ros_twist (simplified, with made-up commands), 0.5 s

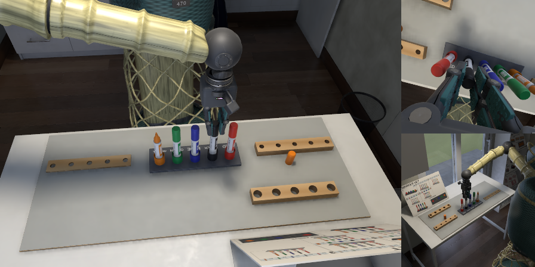R 651 -39 165, 0 0 -100, -20 -98 0, 19. Camera 1170 -267 781, -61 22 -76, 32 95 2

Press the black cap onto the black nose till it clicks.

twist: {linear: {x: 0.001, y: 0.000, z: -0.019}, angular: {x: 0.00, y: 0.00, z: 0.00}}
gripper: {position: 0.043}
